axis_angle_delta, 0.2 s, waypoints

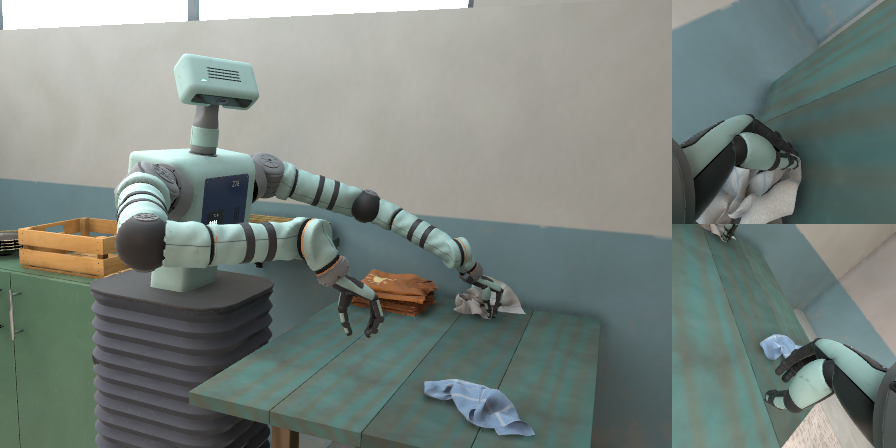R 525 -195 936, 0 0 -100, 88 48 0, 23, tips 13 22 104, 18 57 106, 4 57 105. L 674 435 814, 6 3 -100, -81 -59 -7, 0, tips 13 -35 106, 20 -41 105, 4 -41 107. Base. Camera 926 -1256 1324, -39 91 -16, 92 40 3

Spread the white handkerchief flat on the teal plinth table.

right position: 0.0 0.0 0.0; gripper: 2.3; thumb: 0.0 0.0 0.0; index: 0.0 0.1 0.0; middle: 0.0 0.0 0.0
left position: 0.0 0.1 0.3; gripper: 0.1; thumb: 0.1 -1.4 -0.4; index: -0.2 0.8 -0.3; middle: 0.0 0.6 -0.3
base: 0.0 0.0 0.0
